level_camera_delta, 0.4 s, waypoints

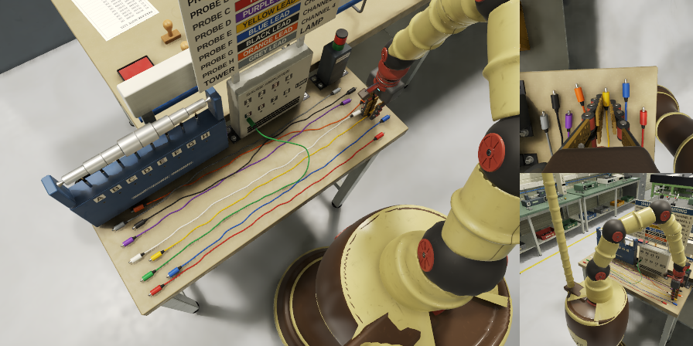R 370 965 635, 5 100 3, 58 0 -81, 12. Camera 986, 2 92 40, 100 -2 0

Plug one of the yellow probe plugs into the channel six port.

R452373479500446500488
